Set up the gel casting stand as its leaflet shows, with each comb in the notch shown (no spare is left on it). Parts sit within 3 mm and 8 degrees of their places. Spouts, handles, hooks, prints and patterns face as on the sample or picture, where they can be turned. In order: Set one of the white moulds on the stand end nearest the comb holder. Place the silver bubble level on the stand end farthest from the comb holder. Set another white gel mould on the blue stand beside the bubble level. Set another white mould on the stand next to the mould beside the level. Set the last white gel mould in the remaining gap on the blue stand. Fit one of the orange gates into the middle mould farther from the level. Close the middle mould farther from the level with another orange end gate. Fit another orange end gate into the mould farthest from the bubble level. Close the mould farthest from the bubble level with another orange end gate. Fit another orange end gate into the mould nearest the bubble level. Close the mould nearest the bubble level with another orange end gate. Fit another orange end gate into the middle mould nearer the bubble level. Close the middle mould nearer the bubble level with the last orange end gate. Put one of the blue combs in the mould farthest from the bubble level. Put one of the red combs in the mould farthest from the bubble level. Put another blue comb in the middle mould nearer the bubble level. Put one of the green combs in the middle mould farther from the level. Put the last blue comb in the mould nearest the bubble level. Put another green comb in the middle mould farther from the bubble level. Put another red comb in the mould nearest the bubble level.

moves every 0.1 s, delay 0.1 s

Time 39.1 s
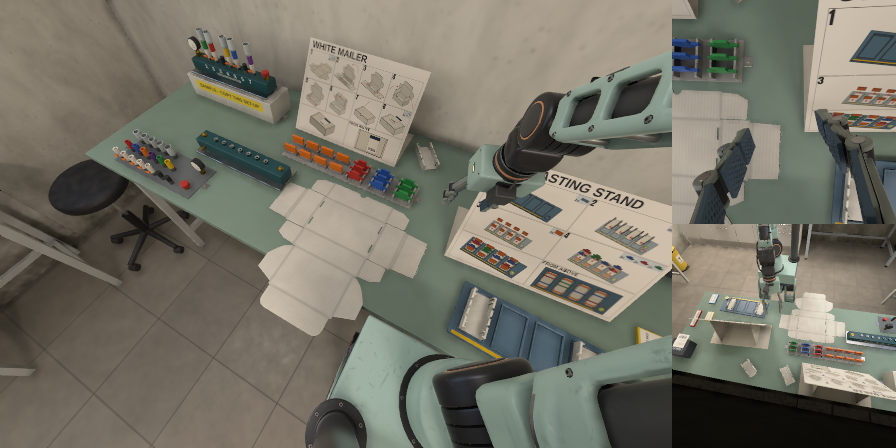C559 R573619340508595529598498480070e554498252

R489515552499495500500
R496517551500495500500
R502518551500496500500
R507519550499496500500
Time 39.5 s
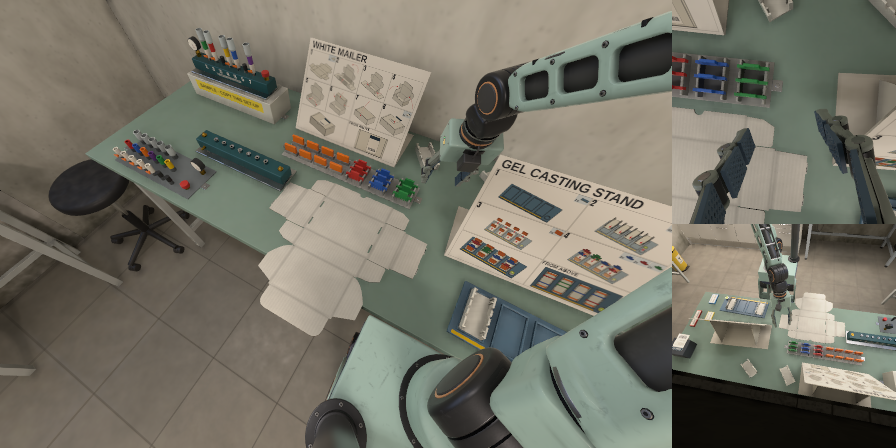C559 R567626362505596527599498486070e572507273

R511520549499495501500
R515521548500495501500
R517521548500496500500
R517521548500496500500
